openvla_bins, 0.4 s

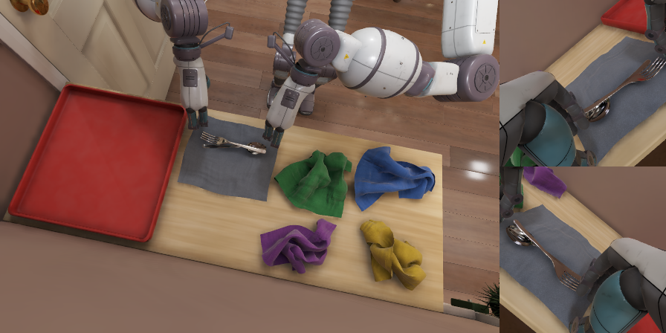R -135 -154 785, -4 29 96, -4 96 -29, 34, tips 21 31 153, 30 85 155, 6 85 154. L 74 -108 776, -2 29 96, 37 -89 28, 34, tips 21 -31 153, 30 -85 154, 6 -85 154. Base. Camera 765, 3 -29 -96

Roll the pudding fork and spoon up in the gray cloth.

127 131 134 128 128 128 73 128 128 128 128 128 128 128 128 128 128 131 134 128 128 128 72 128 128 128 128 128 128 128 128 128 128 128 128
